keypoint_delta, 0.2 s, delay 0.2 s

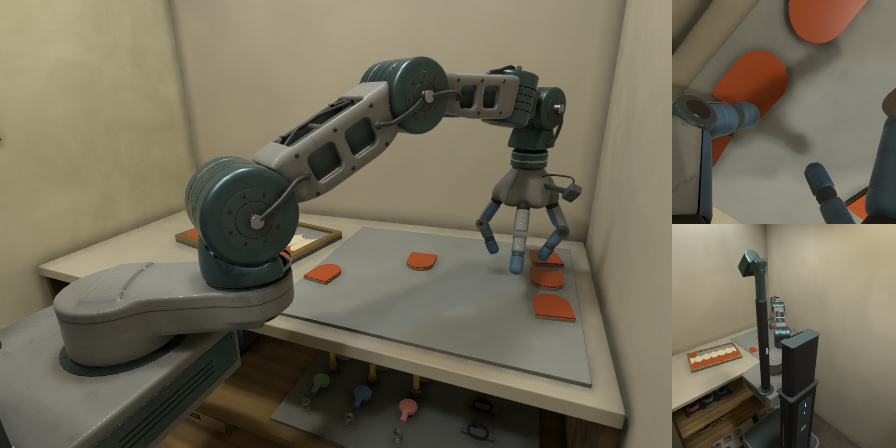R 335 315 711, -2 100 0, -91 -2 42, 66, tips 0 -43 158, 124 0 138, 0 42 158, -124 0 138. Base. Camera 379, -2 33 94, 100 5 0

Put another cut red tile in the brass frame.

R545515469504499501503501499t500500500i500500500m500500500r499500500 B500500500
